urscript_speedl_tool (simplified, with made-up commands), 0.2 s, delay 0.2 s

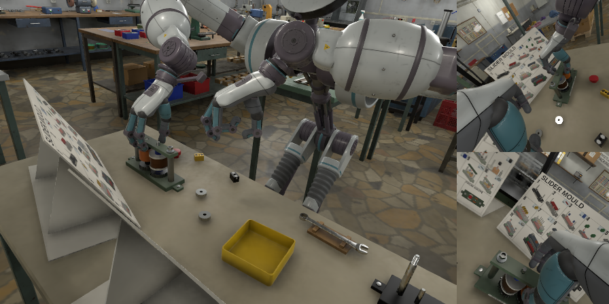R -192 403 800, 0 100 -1, -67 -1 -74, 44, tips 21 25 153, 30 89 154, 6 91 155. L 29 319 672, 0 100 0, 99 0 14, 31, tips 24 -23 135, 23 -95 141, 8 -54 93. Base. Camera 514, 3 47 88, 100 -7 0

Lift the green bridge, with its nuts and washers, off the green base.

right: speedl(in_tool([0.000, 0.000, 0.000, 0.00, 0.00, 0.00]), a=5)
right: rq_move(160)
right: set_thumb([0.000, 0.000, 0.000])
right: set_index([0.000, 0.000, 0.000])
right: set_middle([0.000, 0.000, 0.000])
left: speedl(in_tool([0.000, 0.000, 0.000, 0.00, 0.00, 0.00]), a=5)
left: rq_move(228)
left: set_thumb([0.001, -0.008, -0.001])
left: set_index([0.003, 0.033, 0.000])
left: set_middle([0.000, 0.000, 0.000])
set_base([0.000, 0.000, 0.00])
